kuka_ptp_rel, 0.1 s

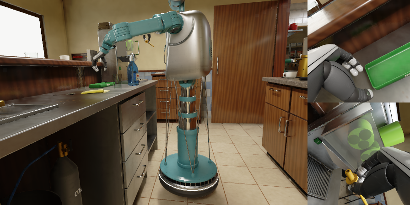R joints 118 52 -85 129 61 -110 67, 443 -273 1288, 17 -41 -90, 96 -12 24, 4, tips 16 36 125, 21 55 126, 4 56 125. L joints 74 48 -75 93 49 -64 71, 590 241 1042, 5 -24 -97, -96 -28 2, 44, tips 15 -18 124, 21 -76 125, 4 -76 125. Torso joints 400. Base. Camera -297 1326 1026, 39 -90 -18, -92 -39 -4

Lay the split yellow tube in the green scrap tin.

R: GRIP(0.0)
L: PTP_REL {A1 0.53, A2 3.37, A3 0.69, A4 6.81, A5 -1.70, A6 -1.93, A7 1.23}
L: GRIP(44.2)
